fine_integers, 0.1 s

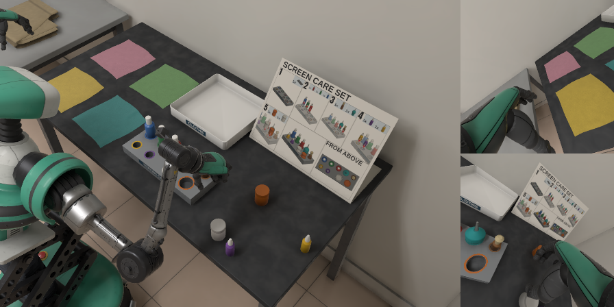R 373 -546 164, -1 0 -100, 94 -35 -1, 49, tips 15 15 125, 24 79 125, 6 80 125, -10 40 66, -21 39 59. L 469 382 215, 0 0 -100, -100 0 0, 96, tips 15 12 123, 21 -106 124, 4 -106 125, -13 -107 122, -28 -104 102. Base. Camera -216 -1005 1124, 55 37 -75, 56 -83 1
37317,-54580,16408,-25788,-17919,160,4943,1508,1514,12455,2389,7925,12544,599,7989,12530,-993,4018,6618,-2120,3904,5945,46893,38194,21492,-22195,22203,-43,9600,1510,1200,12309,2107,-10569,12422,399,-10623,12529,-1252,-10688,12155,-2808,-10444,10218,0,0,0

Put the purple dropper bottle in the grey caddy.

34968,-58359,16387,-26972,-16092,249,4646,1502,1650,12451,2390,7824,12542,601,7869,12526,-1001,4060,6628,-2132,3904,5938,46894,38197,21471,-22194,22199,-37,9600,1510,1200,12309,2107,-10569,12422,399,-10623,12529,-1252,-10688,12155,-2808,-10444,10218,-3,2,0
